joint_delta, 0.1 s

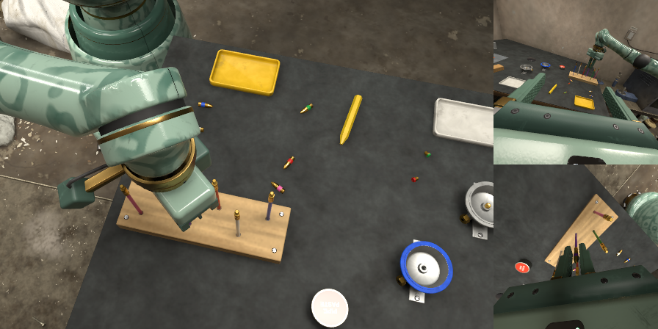R joints 105 19 -74 50 125 -127 -16, 675 -198 118, 0 0 -100, -100 -3 0, 14. L joints -5 60 36 139 119 -45 172, 454 257 240, 66 -74 -10, -74 -67 6, 110. Torso joints 204. Camera 861 -238 627, -32 24 -92, 60 80 0

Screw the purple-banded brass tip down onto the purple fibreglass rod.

R477495559504472460217500 L500500500499501500499500
